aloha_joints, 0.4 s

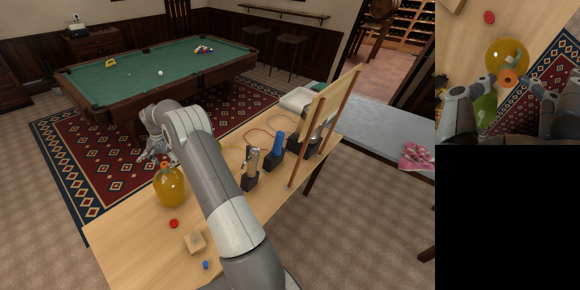R joints -7 54 2 67 -20 67 -59, 752 102 282, 2 1 -100, 64 77 2, 46, tips 0 -36 175, 30 123 159, 0 34 178, -30 121 160. Torso joints 951. Base. Camera 17 125 1027, 68 -29 -67, -39 -92 0
[-0.125, 0.949, 0.034, 1.169, -0.351, 1.177, -1.035, 0.30, 0.000, -0.036, 0.175, 0.030, 0.123, 0.159, 0.000, 0.034, 0.178, -0.030, 0.121, 0.160, 0.951, 0.000, 0.000, 0.000]

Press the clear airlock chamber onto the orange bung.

[-0.130, 0.891, 0.033, 1.193, -0.362, 1.220, -1.046, 0.42, 0.000, -0.045, 0.175, 0.030, 0.124, 0.157, 0.000, 0.043, 0.178, -0.030, 0.124, 0.157, 0.951, 0.000, 0.000, 0.000]
